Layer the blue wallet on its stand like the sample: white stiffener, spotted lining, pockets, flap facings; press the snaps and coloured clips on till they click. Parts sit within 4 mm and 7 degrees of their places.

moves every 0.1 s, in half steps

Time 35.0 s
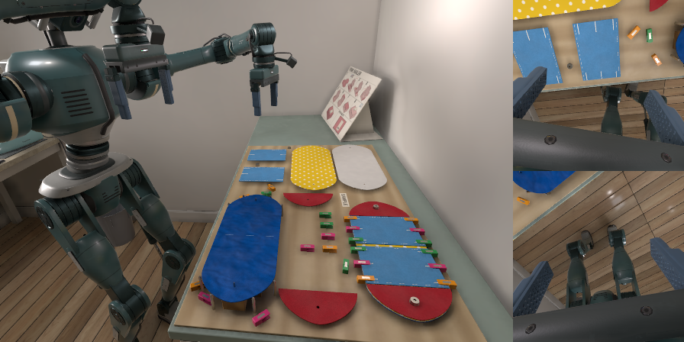C527 R443536399500600500454499411110e384487353 L506560475500600499453500412110e470518540

hold
R500504500 L500504500
R500518500e500518500 L500518500e500518500
R500534500e500534500 L500534500e500536500
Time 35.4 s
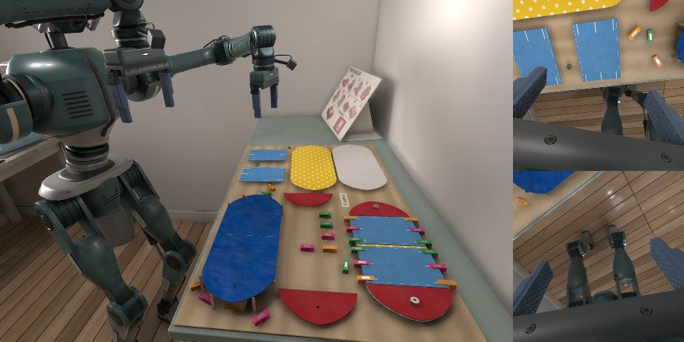C527 R442537399500600500454500411110e384489353 L506562475501600499453500412110e470520540

R500546500e500544500 L500546500e500544500
R500552500e501546497 L500554500e499546503
R500548500e501544497 L500548500e501544502
R500540500e500540500 L500540500e500538500
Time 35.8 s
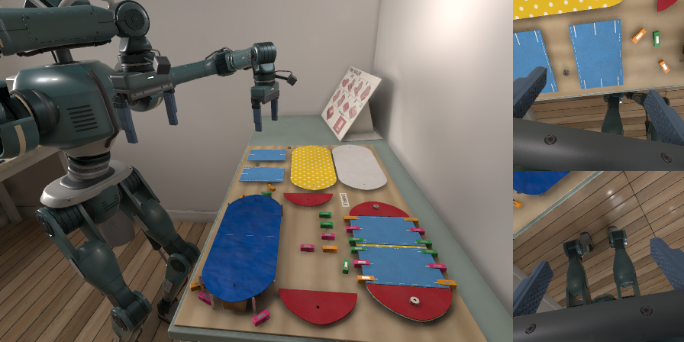C527 R442548399499600500454499411110e384499352 L506573475500600499453500412110e470530540

R500536500e500540500 L500536500e500538500
R500536500e500538500 L500536500e500540500
R502538499e500536500 L500538500e500538500
R500534500e499536503 L501534502e500536500
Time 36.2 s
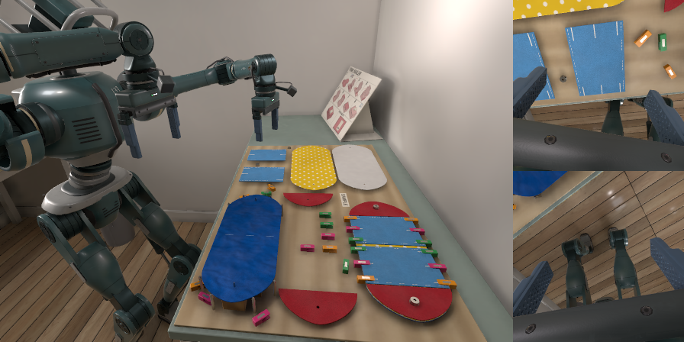C527 R443557399500600500454500411110e384507352 L506582475500600499453500412110e470538540

R500522500e497532504 L501522502e499530498
L500508500
hold
hold
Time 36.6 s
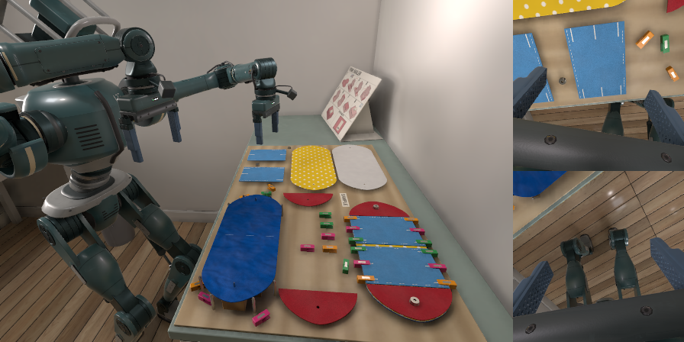C527 R443559399500600500454500411110e384511353 L506583475500600499453500412110e470542540

hold
hold
B501501501
B503506507
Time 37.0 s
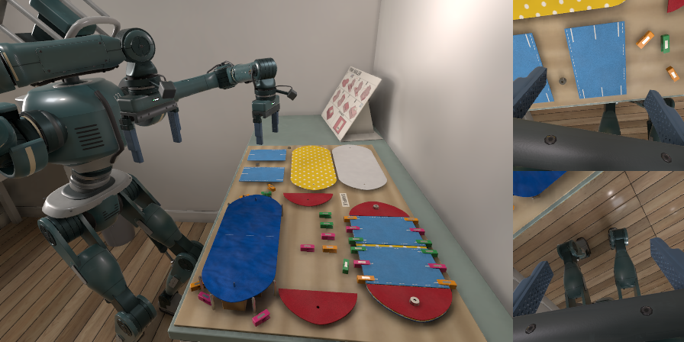C527 R443559399500600500454500411110e384511353 L507583475500600499454500411110e470542540

B506514515
B509522523
B511528529
B513531532
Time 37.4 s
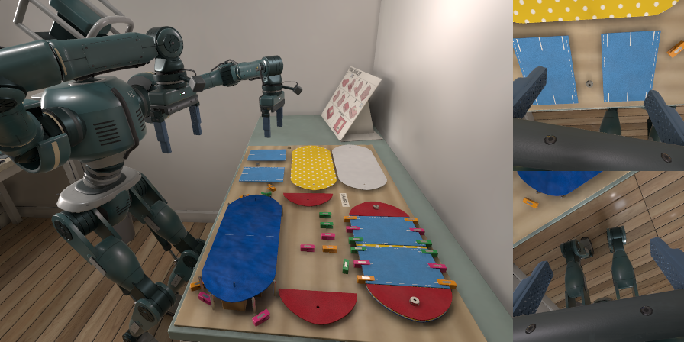C527 R456559413500600500461500408110e398511361 L514584493500600500460500408110e472542553

B513531533
B512528531
B510524526
B507517518
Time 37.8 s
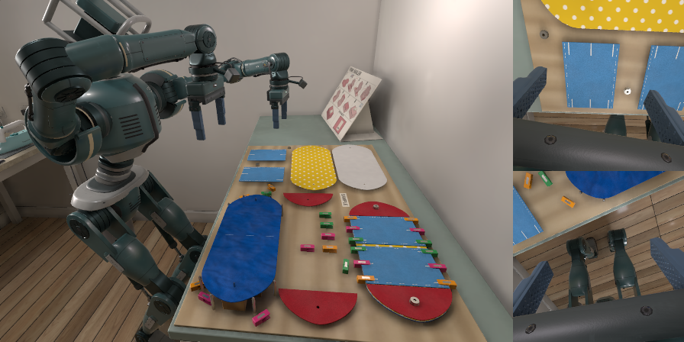C527 R469559428499600499468499405110e418511373 L520584513500600499468499405110e473542571

B504509510
B502504505
B505507509
B510515517
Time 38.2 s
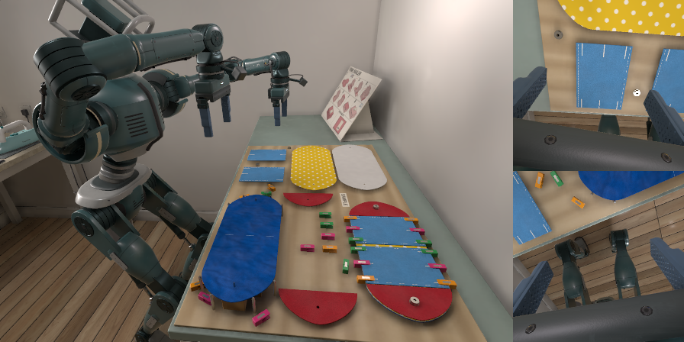C527 R473559434500600500472500404110e423511377 L522583521501600500471500404110e474542577

B514524526
B517529532
B519531535
B519530534
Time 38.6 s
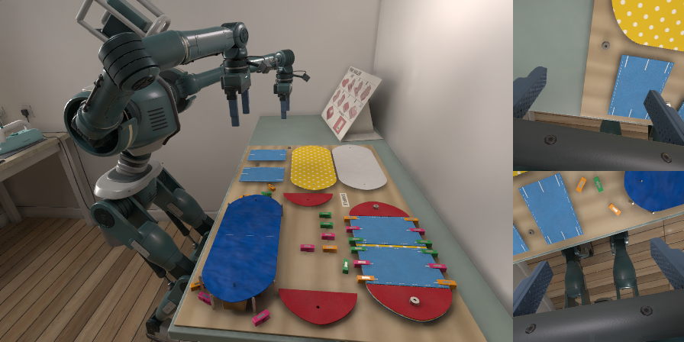C527 R489559453500600500481500402110e443511390 L528584544501600500481500402110e475542594

B517527530
B513521523
B508513514
hold
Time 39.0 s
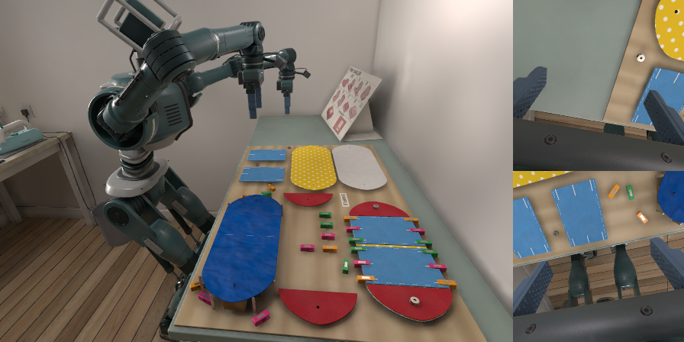C527 R498559467500600499487499401110e458511403 L532584560500600499486499401110e475542608

hold
hold
hold
hold
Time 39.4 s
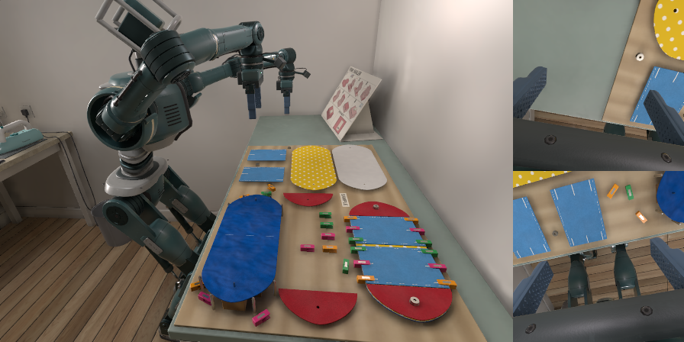C527 R497559466500600499487499401110e457511402 L531584559501600499486500401110e474542608

hold
R504502498500504500500 L504500498500496500500
R522512496502528495500 L515506490497472495500
R545526492504556489500 L530512479493446490500
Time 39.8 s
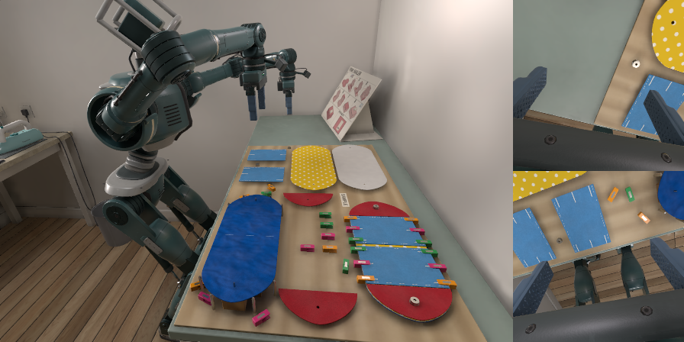C527 R500561465502600500473501404110e458511403 L533584557503600498501498400110e475542607

R563534487506576486500 L543514470490426489500
R573538486509586482500e505500506 L550516467488414488500
R577540485512590483500e506500508 L554516465483408488500
R575540486516592483500e508506507 L552516466480408487500
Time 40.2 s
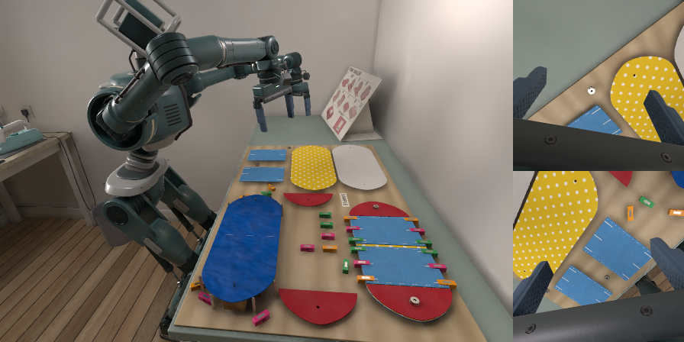C527 R516569462515599502421513440110e459512404 L544588550514599493560486421110e479543603

R575542486521592483500e512512505 L552516466477408489500
R577542485523592484500e513512509 L552516466473408491500
R577540485526590485500 L554516465471410492500
R575540486528588484500 L552518466469412495500
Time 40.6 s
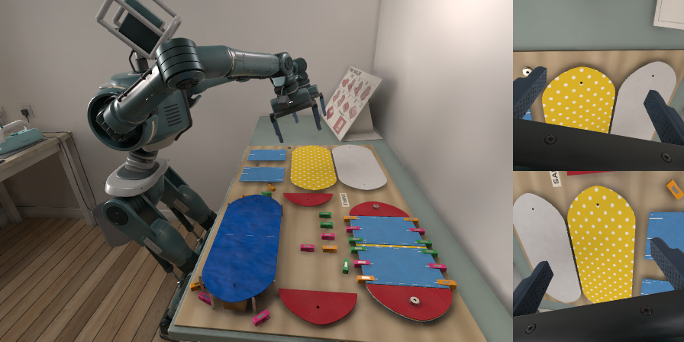C527 R533578459529596504404528507110e462515406 L556591542527595487594471481110e483546598

R575540486532588484500 L551516464466412494500
R575540486535588485500 L551516464464412495500
R575542486538586486500 L554514465461414497500e515512475
R576542487542584486500 L552516466457416499500e515512475
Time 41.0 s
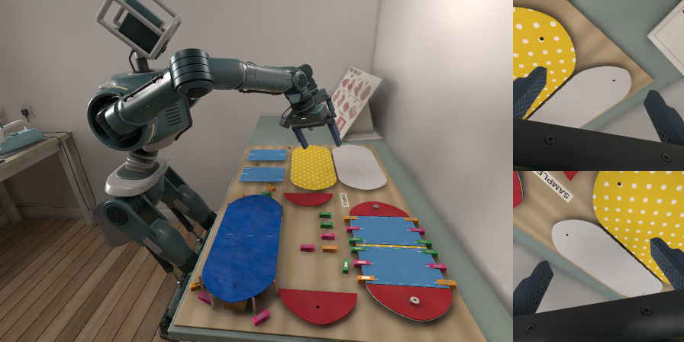C527 R549587456542591506434526570110e467520409 L567595534539590482583474549110e487549592

R575540486545584487500 L552516466453418500500e515514472
R575540486548582488500 L552516466452418501500e516518470
R575540486549580487500 L552516466450420502500
R573538486549574487500e524548517 L550514467451426504500
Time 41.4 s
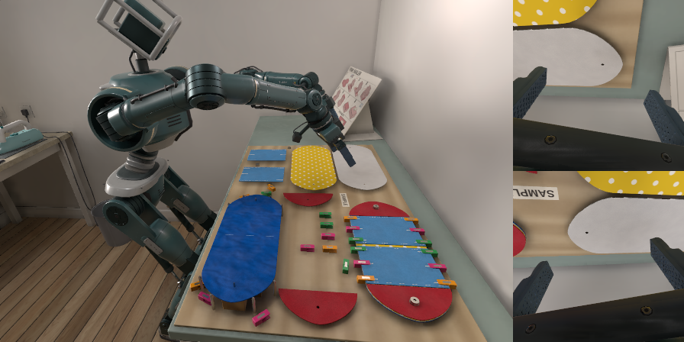C527 R566596453554584508490498599110e472528413 L579599527549584476539503592110e490553586

R556530491540556491500e519546511 L539512474462444503500
R535520494527536496500 L524508481474464502500
R519510498514520497500 L512502492485480501500
R509504500507510496500 L505500497493490499500
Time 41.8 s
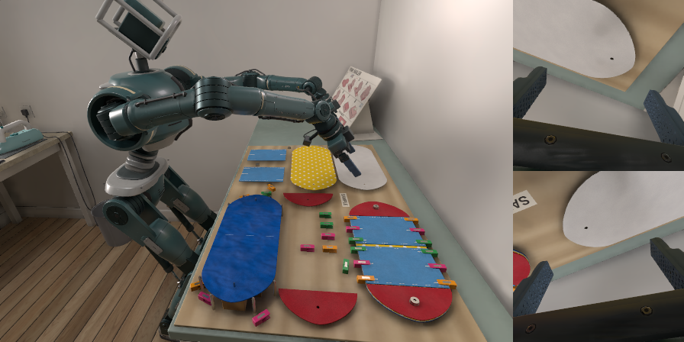C527 R573600452559580509514480597110e475536415 L584600524554580475514521597110e492555581

hold
R500500500
hold
hold
R518518500 L516518497
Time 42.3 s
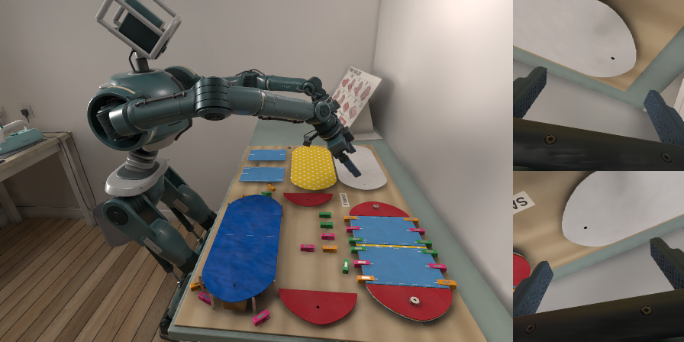C527 R573600452559580508514479597110e475536416 L584600523555580475514521597110e492556581

R535538503500498500500 L531536491
R543552506 L540548485
R540550505500498500500 L538548486
R527542505 L526542490
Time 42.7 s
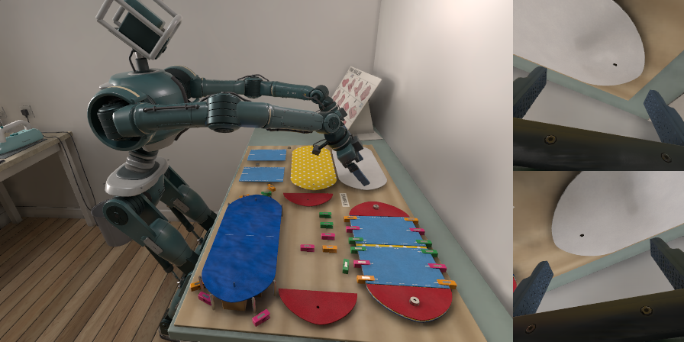C527 R581609453559580510513479597110e479548424 L591609521554580475514521597110e495560570

R515534504 L514534493
R506522504 L506520495499498498500
R504514503 L501514497
R503506501
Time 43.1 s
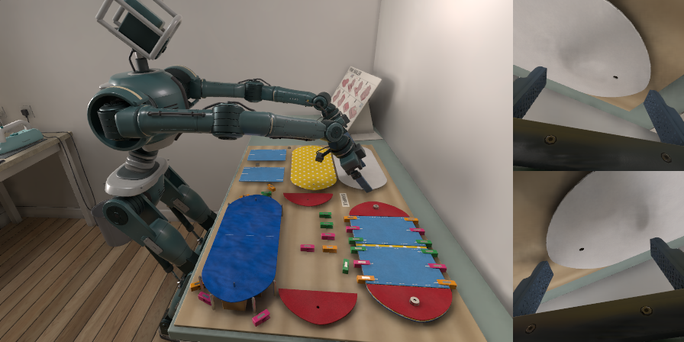C527 R584615453559580510513479597110e480554429 L593615520555580475513521597110e495563566

hold
hold
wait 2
R500500504 L500500496
R500500509 L500500491
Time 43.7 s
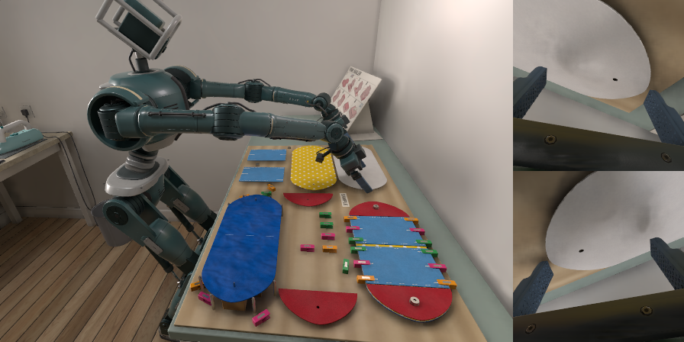C527 R584615454559580510513479597110e480554429 L593615520555580475513521597110e495563566

R501500511 L499500489
R503496510 L497496490
R501484511 L497482488
R495468509 L494468487
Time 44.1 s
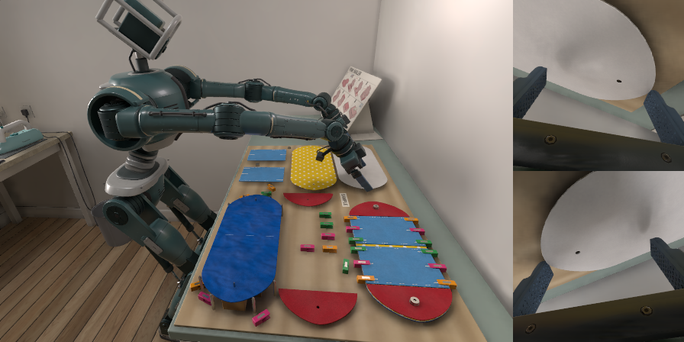C527 R584614454559580509514480597110e481554430 L593614519555580476513520597110e495562565

R482452495 L481452474498502501500
R467442478503498501500 L466444457
R448452457 L444452436
R432470442 L430468421
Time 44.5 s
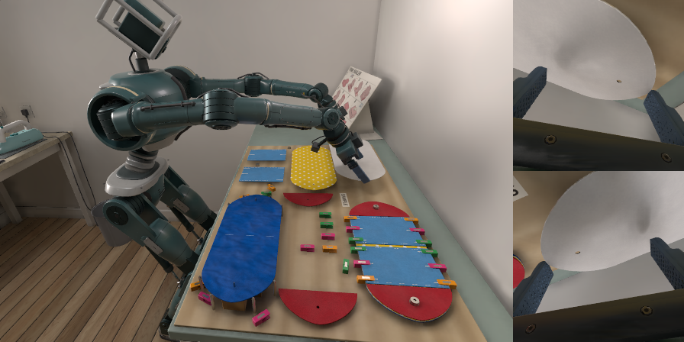C527 R577604448559580508514480597110e477542417 L586603512555580476513520597110e495557570

R423484433 L421484412
R418492429 L415492408
R418494427e432482402 L413496409496502502500
R416494428e426502403 L415494408
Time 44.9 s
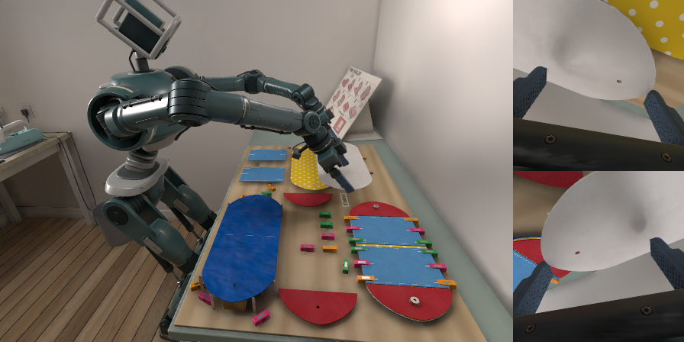C527 R560601431559580508514480597110e464533395 L569601495555580476513520597110e495554569

R418494427e417512407 L415494408
R418494427e414510420 L412496407
R420494428 L413496409
R418496429e405526433 L413494409
